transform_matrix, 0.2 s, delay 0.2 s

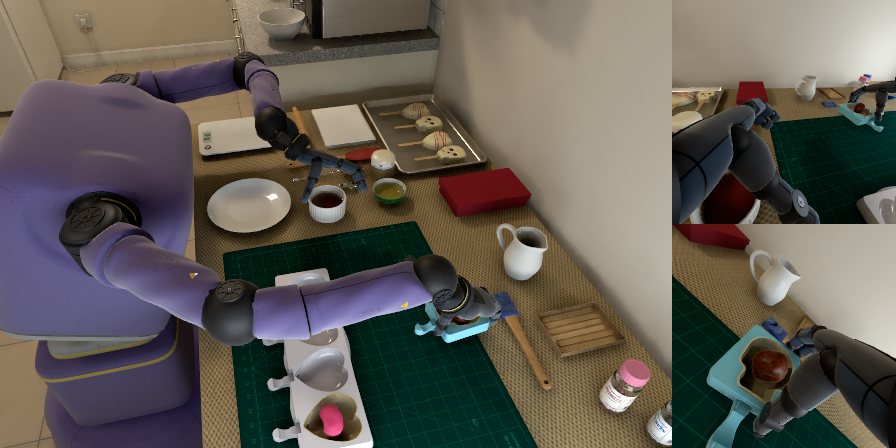R 755 -475 52, 0 1 -100, 100 8 0, 83, tips 17 -11 104, 26 91 107, 7 91 107. L 595 -142 113, 5 -70 -71, -100 -7 0, 83, tips 17 25 96, 26 -105 98, 7 -105 98. Camera 409 -924 768, 17 72 -68, 97 -24 0
right matrix: -0.084 0.996 0.004 0.755 0.996 0.084 0.012 -0.475 0.012 0.005 -1.000 0.052; gripper: 0.083; thumb: 0.017 -0.011 0.104; index: 0.026 0.091 0.107; middle: 0.007 0.091 0.107
left matrix: 0.050 -0.997 0.051 0.595 -0.712 -0.071 -0.698 -0.142 0.700 -0.002 -0.714 0.113; gripper: 0.083; thumb: 0.017 0.025 0.096; index: 0.026 -0.105 0.098; middle: 0.007 -0.105 0.098

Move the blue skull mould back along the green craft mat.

right matrix: -0.083 0.997 0.006 0.755 0.996 0.083 0.010 -0.476 0.010 0.007 -1.000 0.023; gripper: 0.071; thumb: 0.017 0.014 0.108; index: 0.026 0.073 0.108; middle: 0.007 0.081 0.108
left matrix: 0.049 -0.998 0.051 0.594 -0.712 -0.071 -0.699 -0.141 0.701 -0.002 -0.714 0.113; thumb: 0.016 0.025 0.096
